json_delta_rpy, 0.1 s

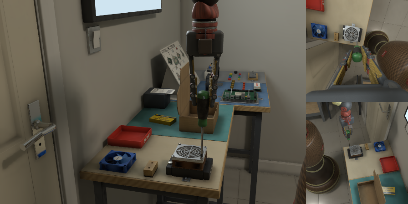R 458 3 252, 0 0 -100, -87 -49 0, 31. Camera 104 754 506, 54 -78 -30, -83 -56 -3

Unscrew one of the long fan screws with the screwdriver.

{"arm": {"position": {"x": -0.2, "y": -0.3, "z": 3.9}, "rotation": {"roll": 0.0, "pitch": -0.1, "yaw": -1.5}, "grip": 0.15}}
